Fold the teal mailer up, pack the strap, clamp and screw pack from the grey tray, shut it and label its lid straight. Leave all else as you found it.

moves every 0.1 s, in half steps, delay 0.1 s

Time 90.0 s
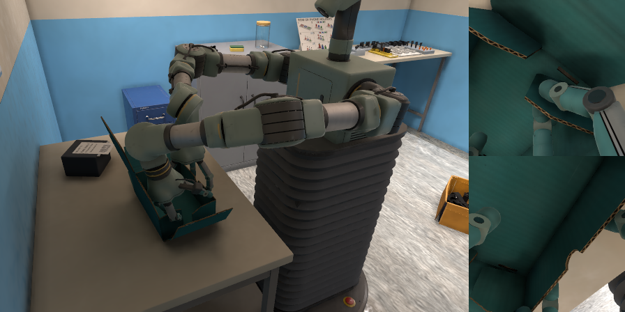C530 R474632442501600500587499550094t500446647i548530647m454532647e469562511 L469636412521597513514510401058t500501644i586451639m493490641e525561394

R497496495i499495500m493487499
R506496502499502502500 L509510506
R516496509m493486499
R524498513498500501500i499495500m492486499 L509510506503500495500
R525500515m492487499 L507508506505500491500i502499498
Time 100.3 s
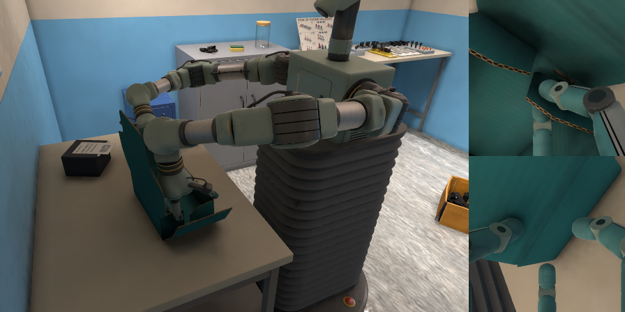C530 R447628470538559429469580551051t500467647i530517647m471517647e467588568 L470637412508600504513503401065t500501644i595447630m492490642e531557387

R527498462571500544500t500498500e477384403 Le495508505
R520504470580500550500t500497500
R516512477583500551500
R513520483585502552500
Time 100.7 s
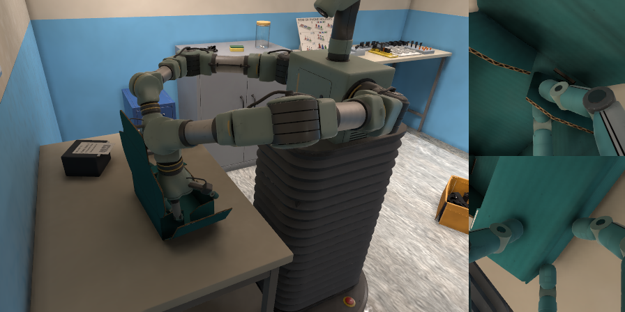C530 R451628463522587456454549574052t500467646i530517647m471518647e463572555 L471637412508600504513503401065t500501644i595447630m492490642e531557387

R510526486582502551500t500498501i500499500m499498500
R507532489576502547500
R506534493566500540500
R503528497546500529500i500498500m499497500
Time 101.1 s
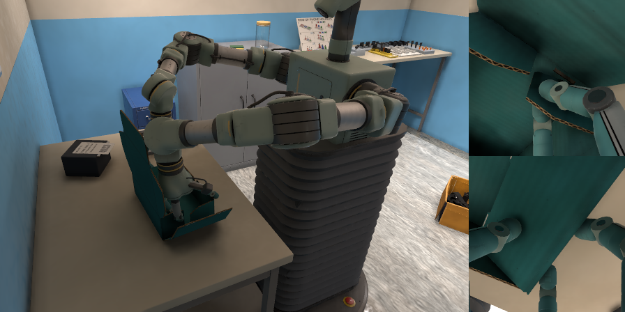C530 R452632462495600499448499585053t500465646i529518647m471518647e465556530 L471637412508600504513503401065t500501644i595447630m492490642e530557387

hold
Rt500500501
Ri500497500
hold
